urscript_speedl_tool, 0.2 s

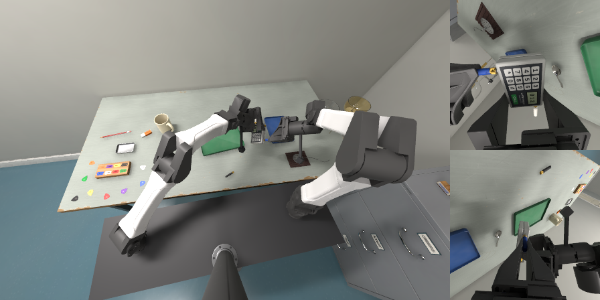R 211 574 381, -71 62 34, -70 -68 -23, 9. L 163 596 457, 70 57 42, -71 62 34, 65. Camera 729, 0 87 50, 100 0 0

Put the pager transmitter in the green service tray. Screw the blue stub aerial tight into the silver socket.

speedl(in_tool([0.004, -0.003, 0.005, -0.02, 0.02, -0.09]), a=5) # right
rq_move(240) # right
speedl(in_tool([0.007, 0.006, 0.000, -0.03, 0.02, -0.02]), a=5) # left
rq_move(70) # left
